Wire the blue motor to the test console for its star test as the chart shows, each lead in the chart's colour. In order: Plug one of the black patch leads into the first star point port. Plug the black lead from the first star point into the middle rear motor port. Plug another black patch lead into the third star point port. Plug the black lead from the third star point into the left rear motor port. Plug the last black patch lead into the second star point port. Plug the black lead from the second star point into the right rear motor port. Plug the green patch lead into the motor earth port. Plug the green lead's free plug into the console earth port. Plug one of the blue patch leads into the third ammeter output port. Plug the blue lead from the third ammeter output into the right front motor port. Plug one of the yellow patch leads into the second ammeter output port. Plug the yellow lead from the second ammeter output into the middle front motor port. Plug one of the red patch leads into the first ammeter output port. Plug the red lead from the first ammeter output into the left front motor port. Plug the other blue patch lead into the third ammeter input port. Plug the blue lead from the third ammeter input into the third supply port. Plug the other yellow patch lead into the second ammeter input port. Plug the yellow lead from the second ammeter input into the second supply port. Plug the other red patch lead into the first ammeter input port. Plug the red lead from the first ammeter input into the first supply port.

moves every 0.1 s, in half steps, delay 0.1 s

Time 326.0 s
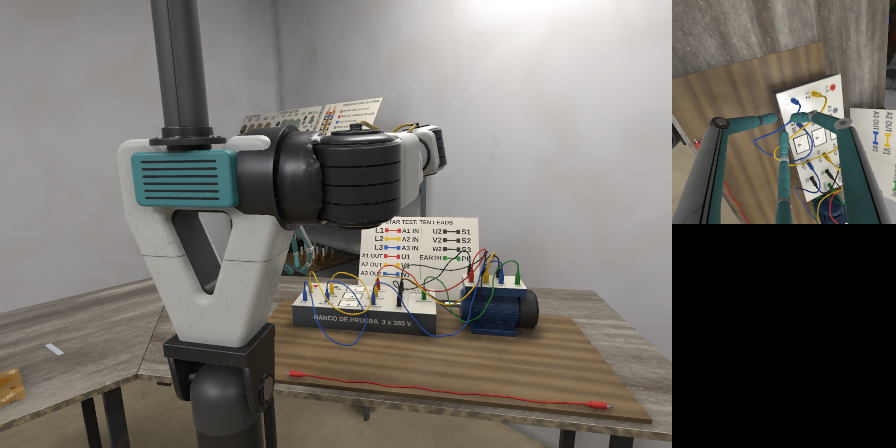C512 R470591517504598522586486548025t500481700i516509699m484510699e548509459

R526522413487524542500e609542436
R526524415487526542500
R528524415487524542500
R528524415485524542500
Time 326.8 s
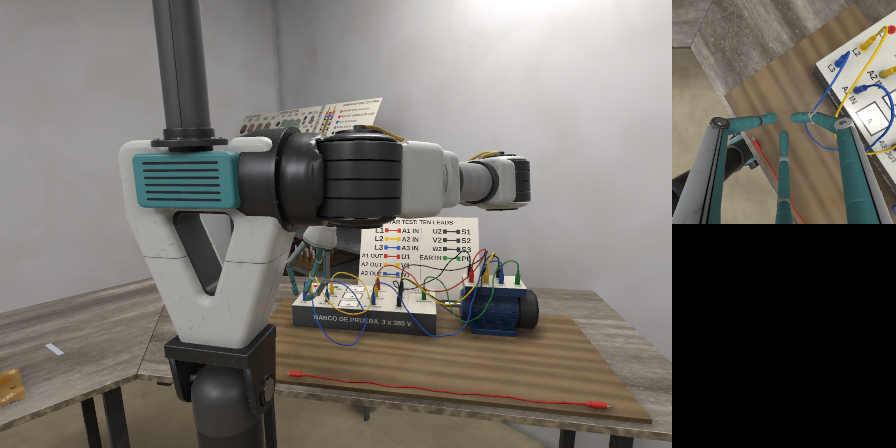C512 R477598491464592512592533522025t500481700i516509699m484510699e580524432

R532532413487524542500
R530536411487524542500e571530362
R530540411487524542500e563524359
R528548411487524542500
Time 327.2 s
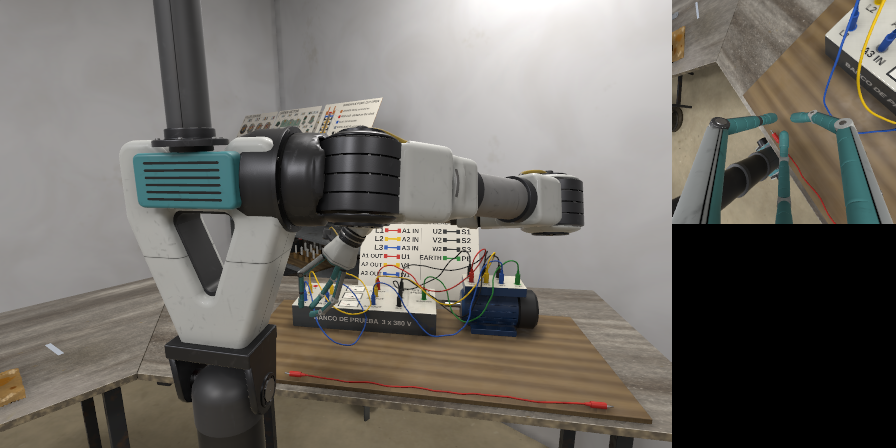C512 R481603477445583512584554507025t500481700i516509699m484510699e592530412

R528556411487524542500
R524570415487524542500
R518580422487524540500
R511586440489520530500
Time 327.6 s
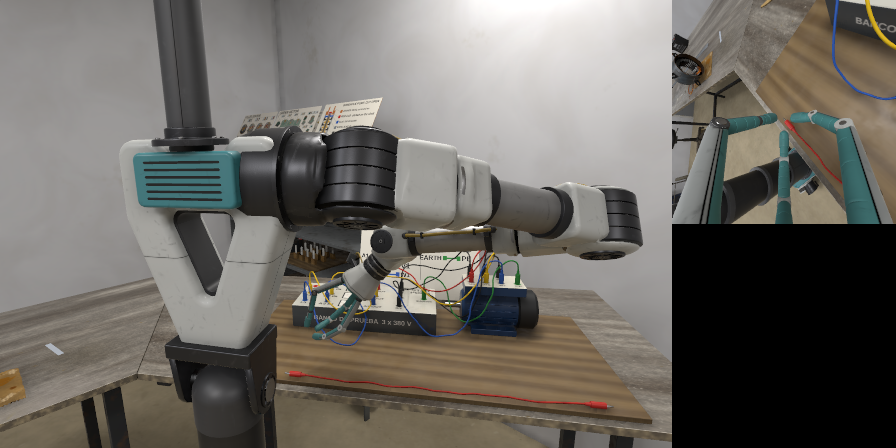C512 R485612464429569515569572492025t500481700i516509699m484510699e597534392

R501584456492514520500
R495574474
R490558486
R492536494
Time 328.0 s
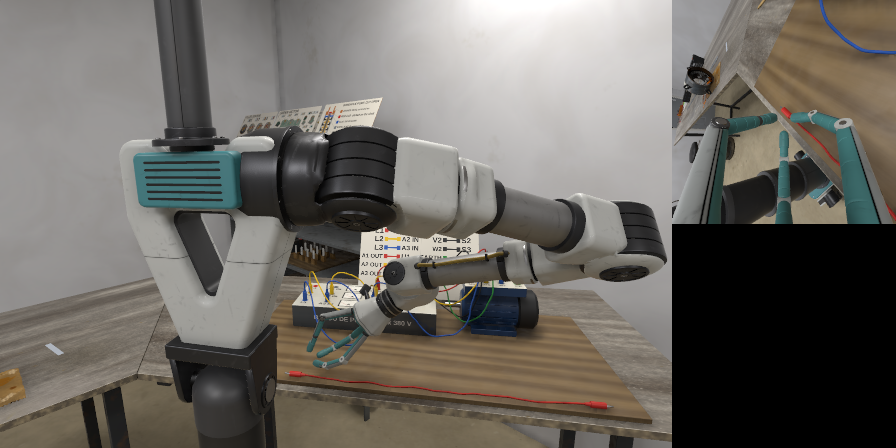C512 R485625459424563517561578486025t500481700i516509699m484510699e597539387

hold
hold
R496500498
hold
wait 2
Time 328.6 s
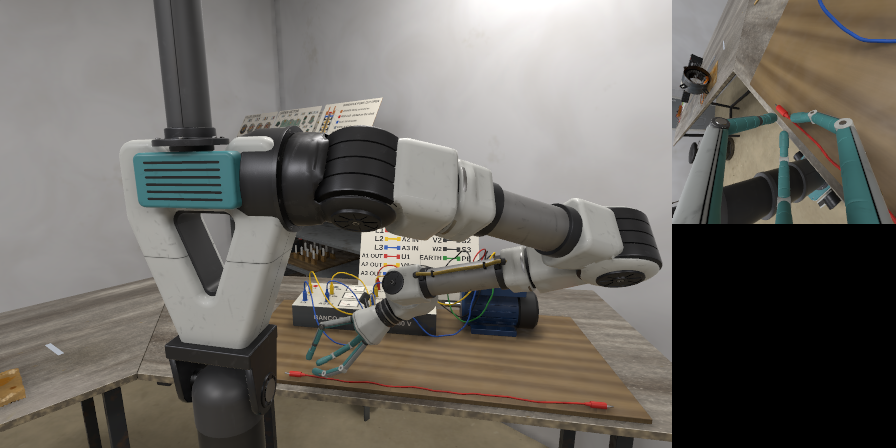C512 R484627459424563517561578486025t500481700i516509699m484510699e596540387

R486506502t500501500
R476514507500498500500t500506498i493496498m507496498
R472522507t500502500i498499500m502499500
R474524505500498500500t500503499i496498499m503498499
R484526502t500510497i488493496m511493496
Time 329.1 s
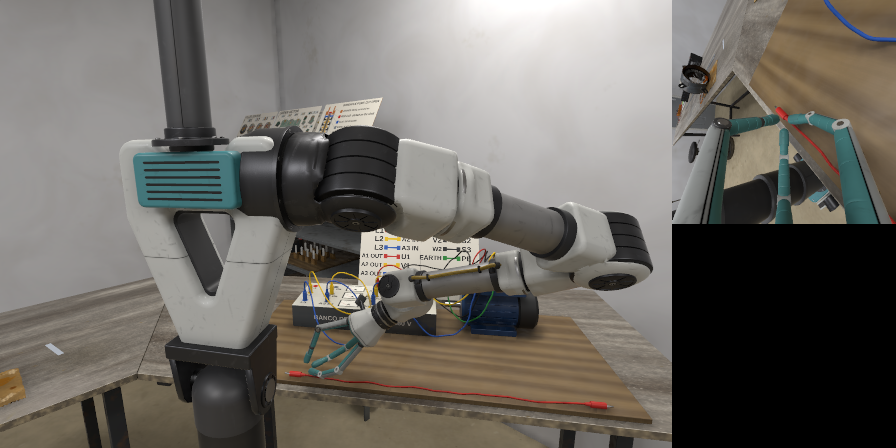C512 R481630460424563516561578487015t500486698i511506698m488507698e595543390

R490524500t500501500i499499500m501499500e494506512
R494522498t500506498i492496497m508495497
R496520500t500494503i507504503m494504503
R496514498t500496502
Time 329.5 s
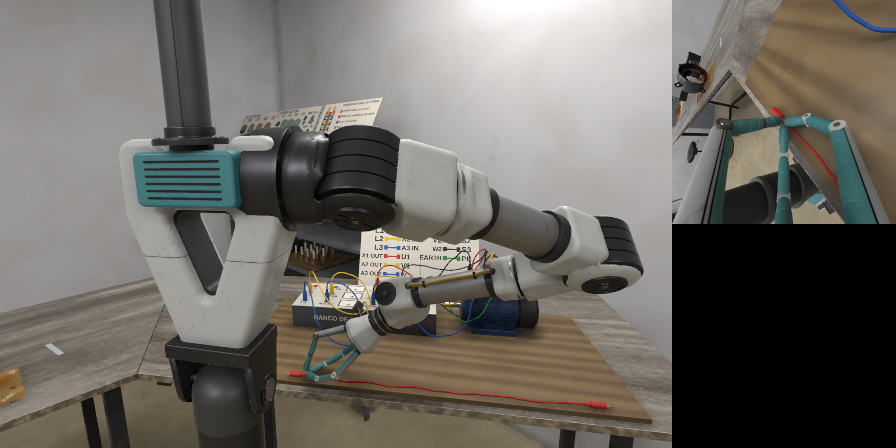C512 R481634460424563516561578487003t500491697i506503697m493503697e594545392

hold
Ri503503501m495504502
Rt500503500i499501501m499502502
Rt500505500i497500501m502500501
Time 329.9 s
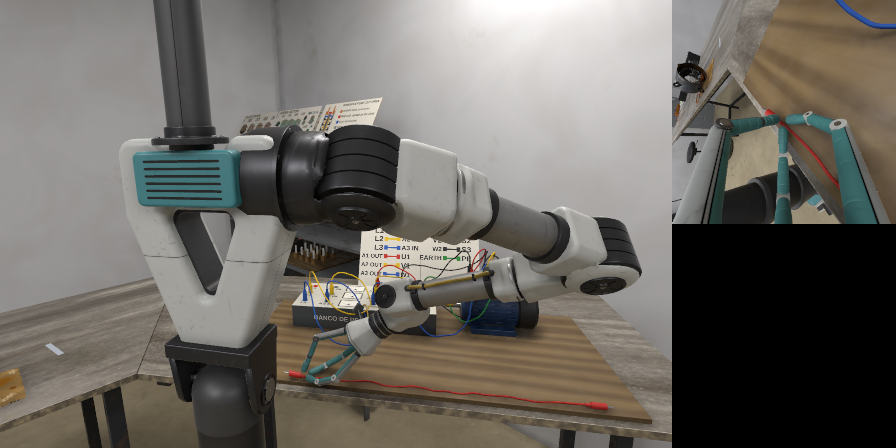C512 R481634460424563516561578487010t500488700i510504699m490504699e594545393

Rt500505500m503500501
Rt500505500i496500501m504500501
Rt500505500i496500501m504500501
Rt500505500i495499500m505499500
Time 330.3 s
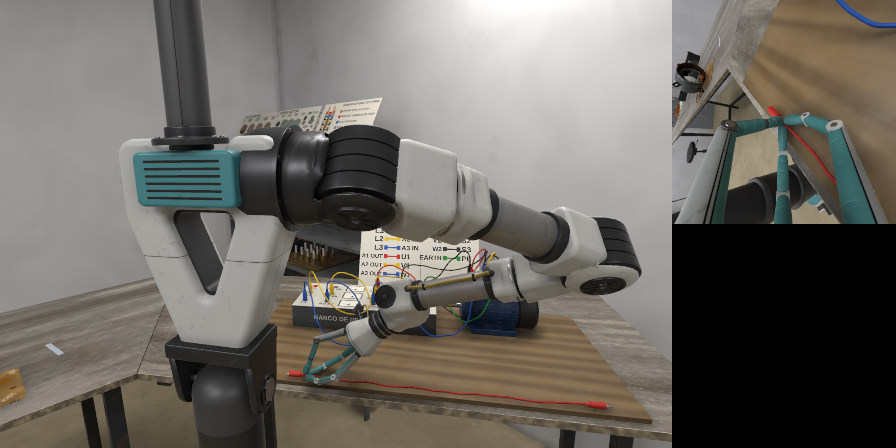C512 R481634460424563516561578487002t500493700i507502700m493502700e594545393

Rt500506500i494499500m506499500
Rt500507499i493498499m507498499
Rt500508499i492498499m507498499
Rm508497498
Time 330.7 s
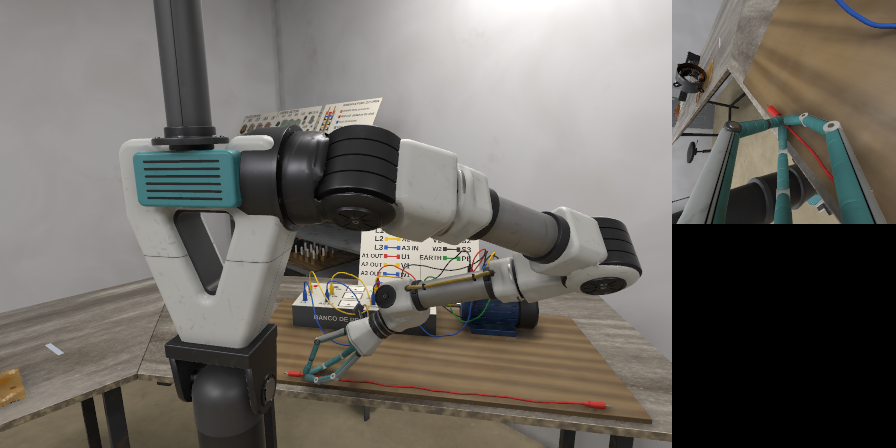C512 R481634460424563516561578487000t500494702i506502701m493502701e594545392

Rt500513495i486494494m514494494
Rt500521490i476488488m524488488
Rt500527487i469484483m531484483
R496494498t500522491i476487488m525487488
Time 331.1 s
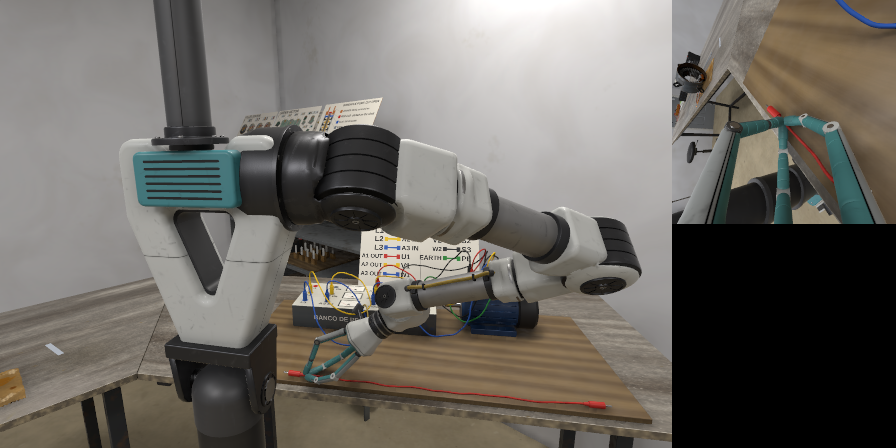C512 R480634460424563516561578487000t500495701i505502700m495502700e594545393

R498486496t500516494i483491493m517491493
R498470498t500512496i487493495m513494495
R496450498i486492494
R496426498t500513495i485491493m515492493
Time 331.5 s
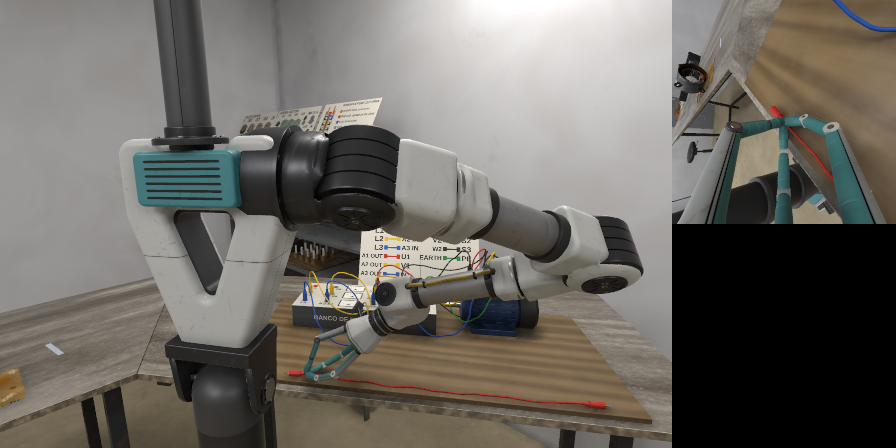C512 R481631460424563516562578487000t500496701i505503701m495503701e594544392

R496412498t500514495i483490493m517491493
R496428498t500515494i482489492m518490492
R496454498t500516493i481488491m519489491
Rt500517493i479487490m521488490
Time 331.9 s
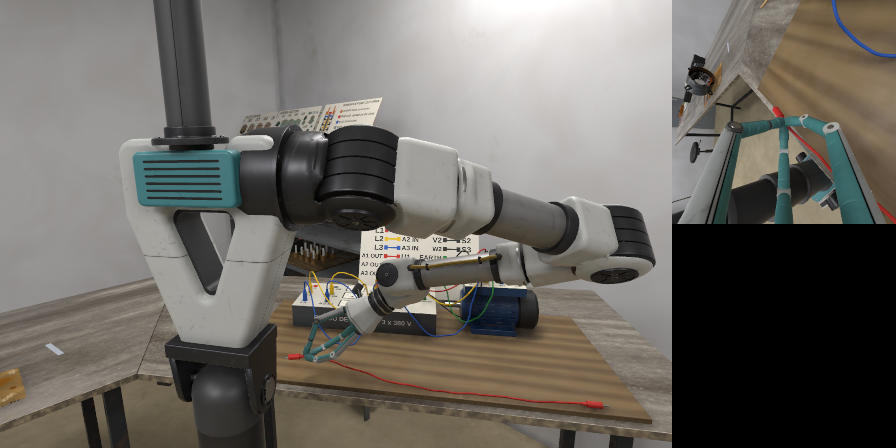C512 R481620460424563516562578487000t500497700i505503701m495503701e596539389

Rt500518492i478487489m522487489
Rt500519492i477486488m523487488
Ri475485487m525486487
Rt500520491i474484486m526485487
Rt500521491i473483486m527484486
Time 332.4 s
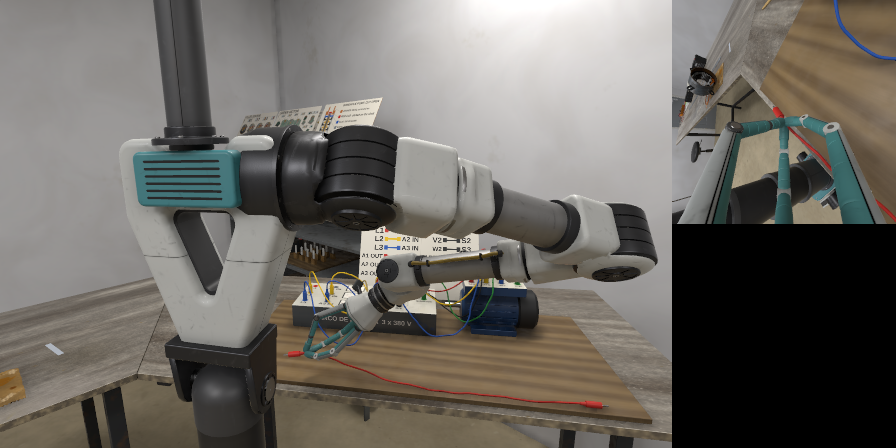C512 R481619460424563516562578487000t500497700i505504701m495503701e596539389

R494500498t500523490i472483485m529483485
Rt500523489i470482483m530483484
hold
hold
R500472512506494496500t500526488i467480481m534480481
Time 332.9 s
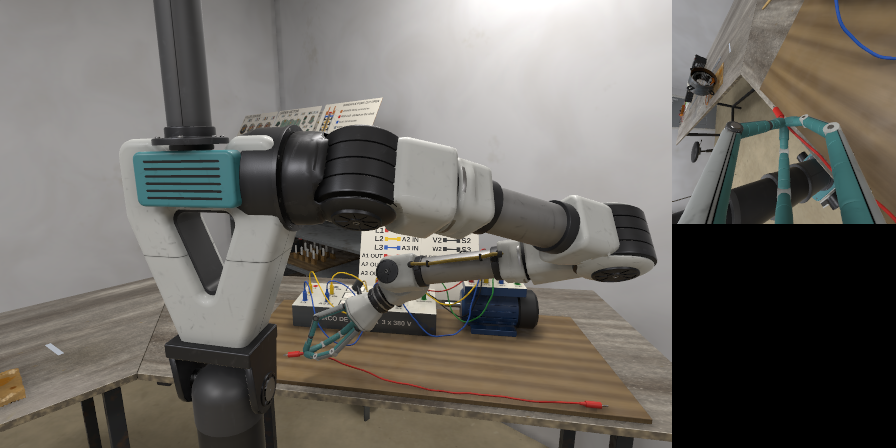C512 R480619460424563516562578487000t500498700i505504701m495503701e596539389

R503448526510486492500t500527487i465479480m535480480
R509426550518476486500t500528486i464478478m536479479
R511426566522470482500t500529486i463478478m537478478e499460552
R516430580526466477500t500530485i462477476m538478477e493458566
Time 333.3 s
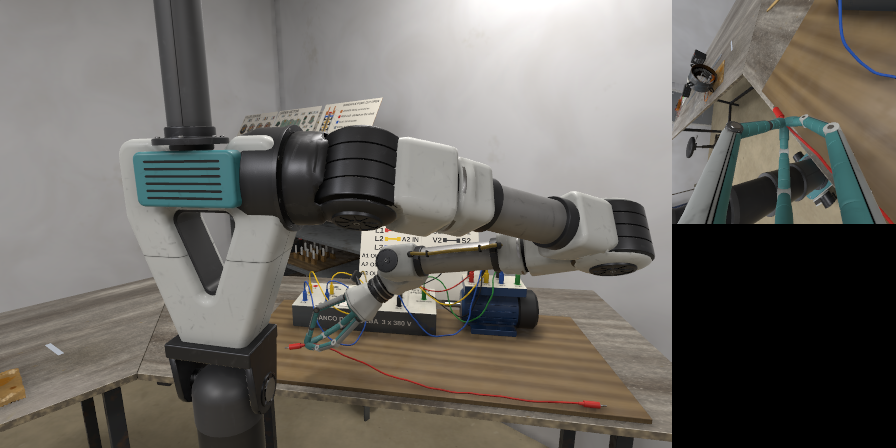C512 R482612464426565514566575496000t500498700i504504701m495503701e596535394

R516436586527464475500t500531484i461476475m539477476
R518442588527462475500t500532484i460476475m540476475
R516446586527462475500
R518452584527462475500
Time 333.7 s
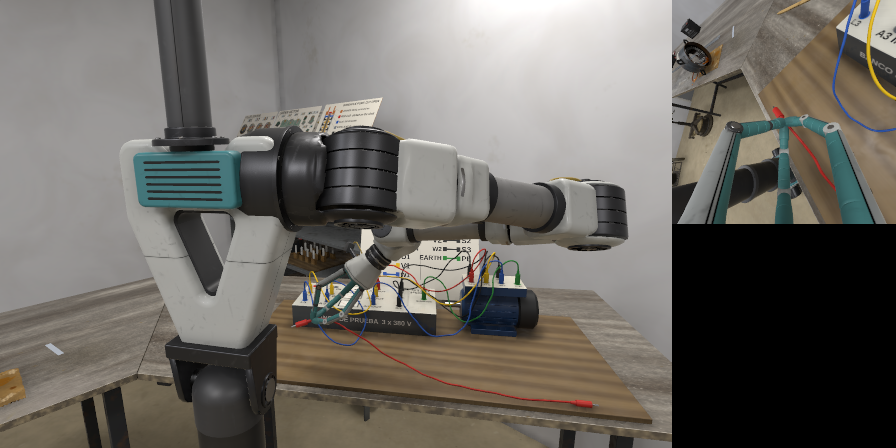C512 R485603478432573510573565520000t500498700i504504701m495503701e594530406

R516454582527464475500
R516456580530464477500
R514458580530464477500
R514460578530462477500
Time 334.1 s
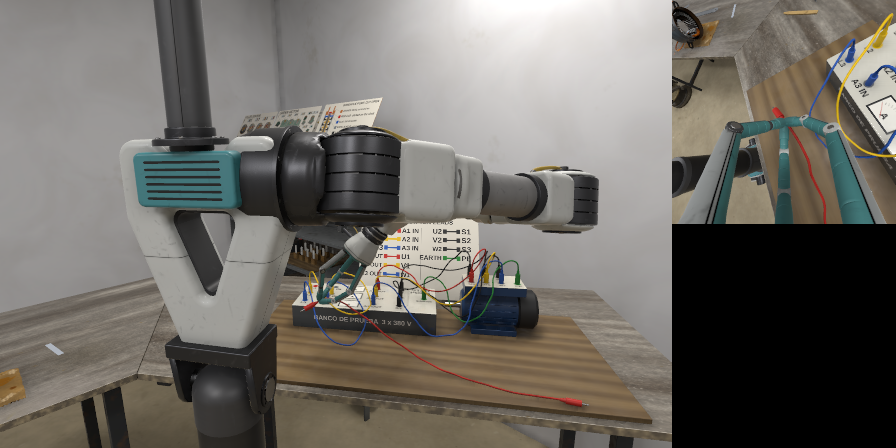C512 R489597491440579509574551544000t500498700i504504701m495503701e590526416

R514462576527462475500
R514464572527464475500e471470555
R512464570529464475500e473470549
R511466568529464475500e475472543
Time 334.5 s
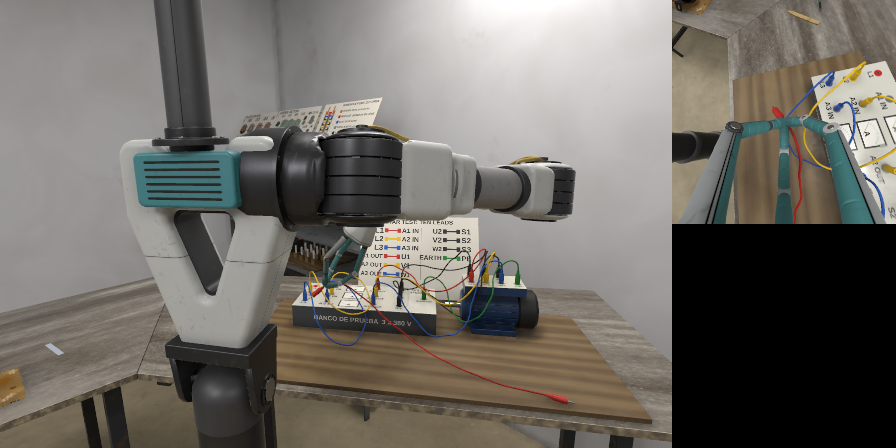C512 R492592503448585510568534565000t500498700i504504701m495503701e586522425

R511466566529464475500e473474543
R511468566529464475500
R511470564527464475500
R511470564527462475500
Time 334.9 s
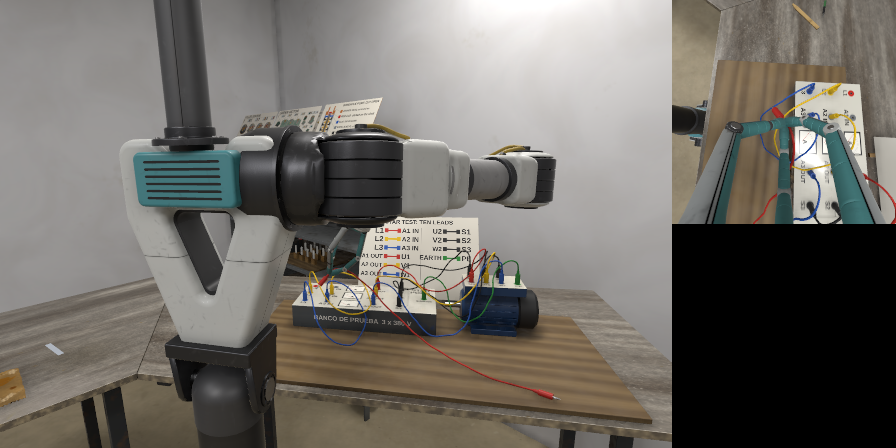C512 R495587514457589514557514581000t500498700i504504701m495503701e581518432

R511472562527462475500
R509474562529462475500
R509478560530464477500
R509480560530464477500
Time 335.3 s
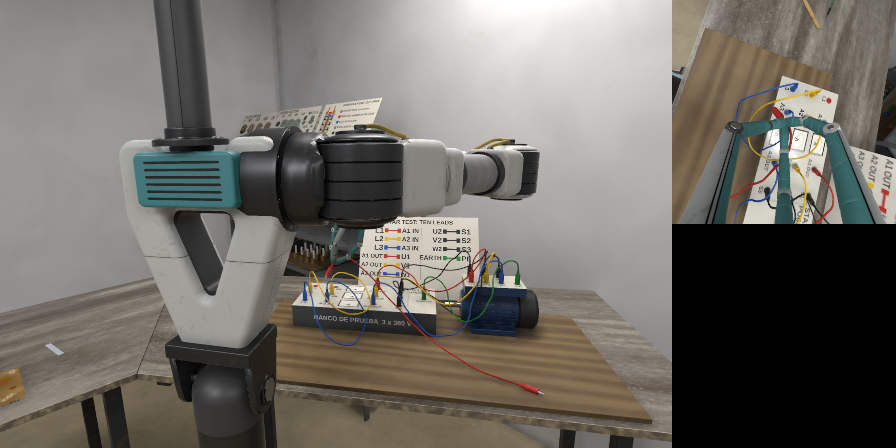C512 R497584524465592520539495592000t500498700i504504701m495503701e577516437

R509482560530464477500
R509484562529464475500e480486520
R507488562529464475500
R503494562529464475500
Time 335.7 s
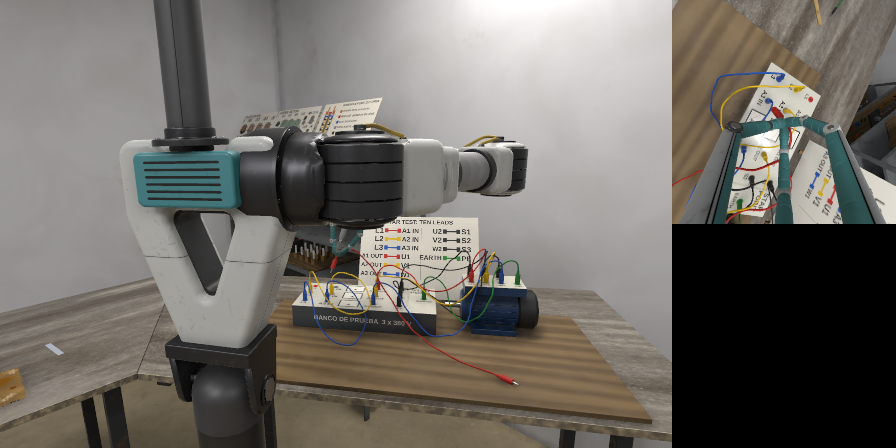C512 R500581535472592528519477595000t500498700i504504701m495503701e574514441

R501500562527464475500
R497510562527462475500
R493518562527462475500
R487532558530462477500
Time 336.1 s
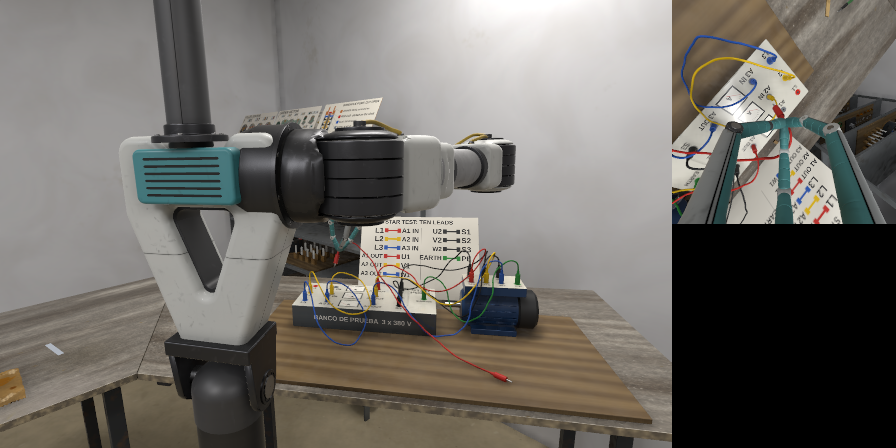C512 R501582545477590536496462592000t500498700i503504701m495503701e570514444

R483546554530464477500
R479562546526468479500
R477572539522472482500e474540519
R481572528516482488500e478538514
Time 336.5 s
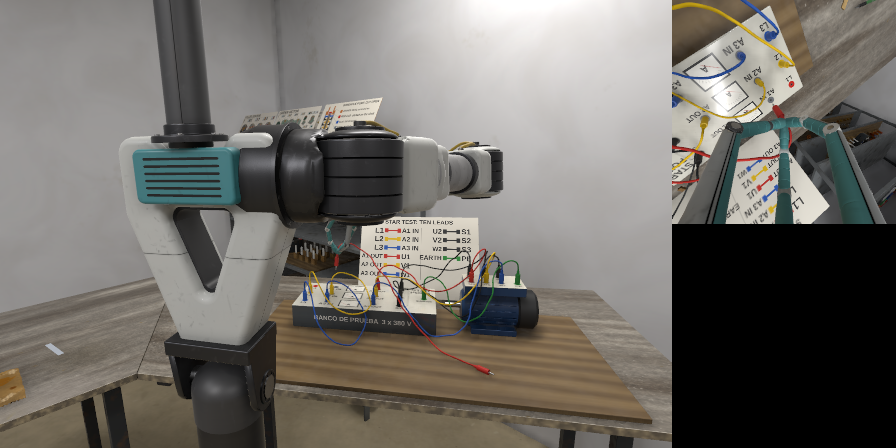C512 R499589555480587545473451583000t500498700i503504701m495503701e565520447

R484564520
R490542510
hold
R496506500
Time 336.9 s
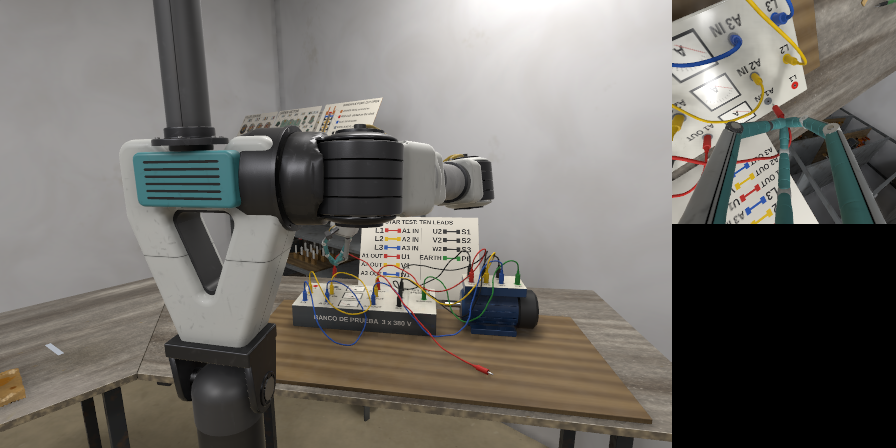C512 R497599558481585548466448578000t500498700i503504701m495503701e563524449

hold
hold
hold
hold
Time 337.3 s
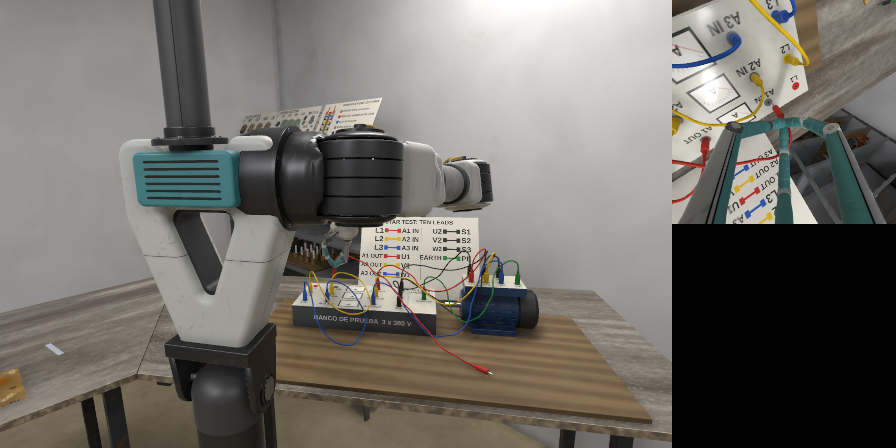C512 R497599559480585549467448578000t500498700i503504701m495503701e563524449

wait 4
R502504496
R506510494
R506514494
R504514496
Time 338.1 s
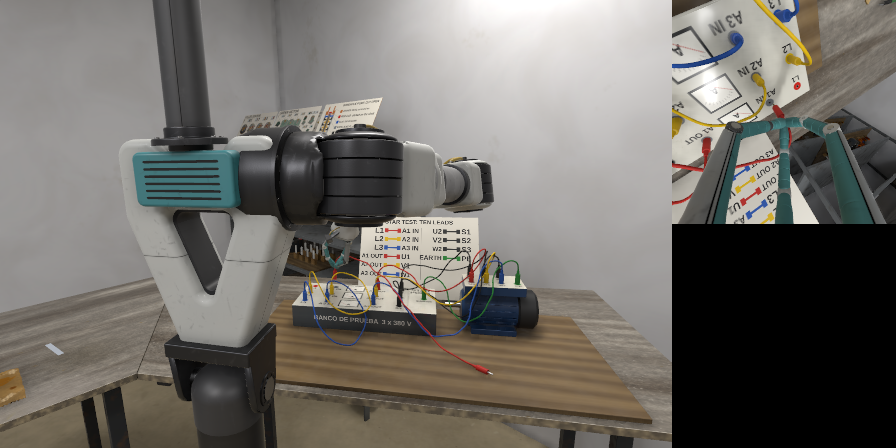C512 R498601558481585548467448578000t500498700i503504701m495503701e564525448

R500512500
R498512504
R498512508
R498512508
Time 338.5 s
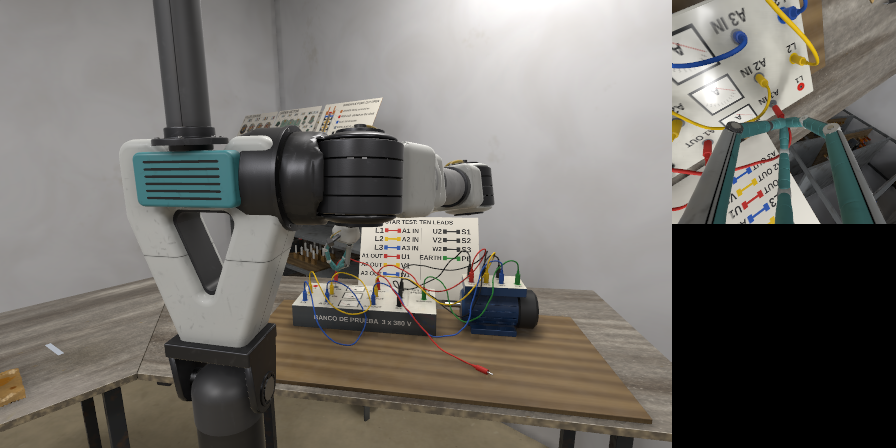C512 R498603559480585549466448578000t500498700i503504701m495503701e563526448

R494514502
R490514496
R490510494
Rm540476475
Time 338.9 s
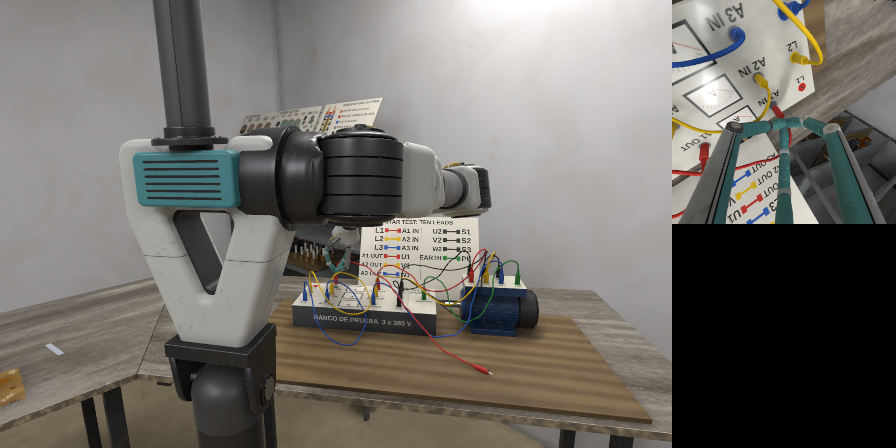C512 R497605559480585549466447578000t500499699i503504701m495504700e562528449

hold
hold
hold
R498514492t500538479i453470466m548471466
R498524488t500539477i451469463m550470464
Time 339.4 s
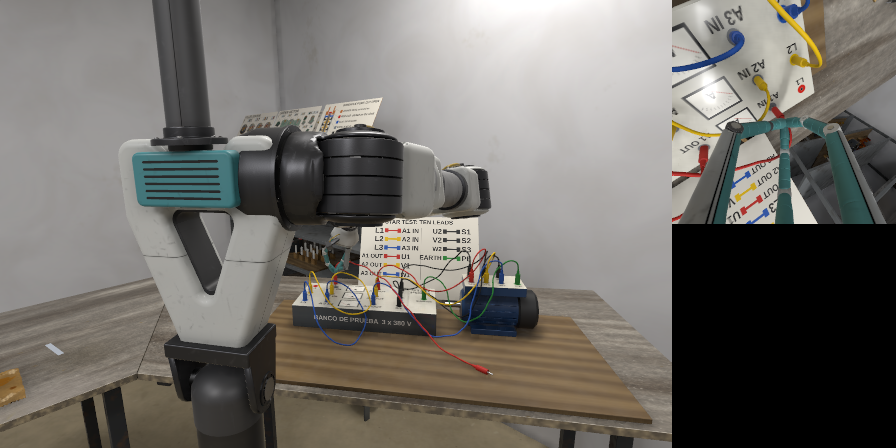C512 R497605559480585549467447578000t500499699i503505701m495504700e562528449

R500534486i450468463
R500538486t500538478m550469463
R500538490
R500538492t500536480
